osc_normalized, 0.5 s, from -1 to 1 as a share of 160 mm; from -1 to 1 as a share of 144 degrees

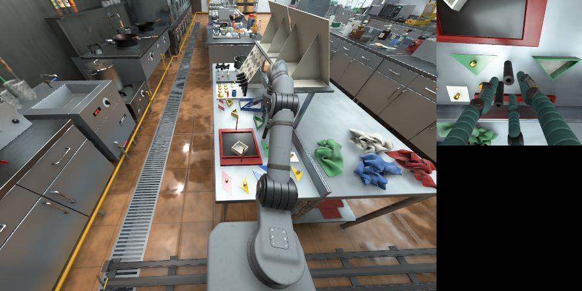R 691 -151 953, 4 -13 -99, 70 71 -6, 42. Base. Camera 19 166 1511, 66 -2 -75, -3 -100 0

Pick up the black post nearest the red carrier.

[-0.001, -0.022, -0.165, 0.000, 0.000, 0.000, 0.34, 0.000, 0.000, 0.000]
